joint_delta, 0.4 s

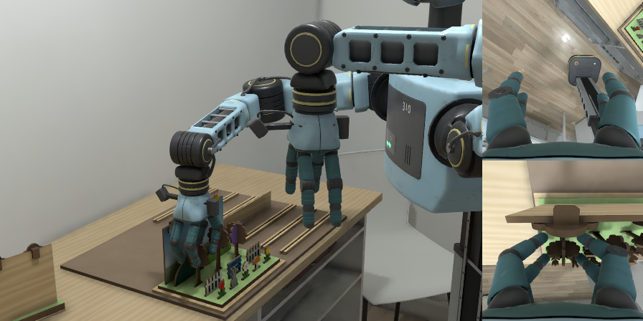R joints 84 18 -94 77 -94 85 7, 514 -52 96, -2 -3 -100, -61 -79 3, 41, tips 19 -29 131, 19 28 131, -19 28 131, -19 -29 131. L joints 0 124 20 119 -52 89 -55, 363 306 335, 0 0 -100, 0 -100 0, 112, tips 19 66 131, 19 -66 131, -19 -66 131, -19 66 131. Torso joints 746. Base. Camera 569 1188 676, -11 -95 -30, -99 12 -1

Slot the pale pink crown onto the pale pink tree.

R536511522520525540505501t500500499i500501500m500500500r500500499 B500500500
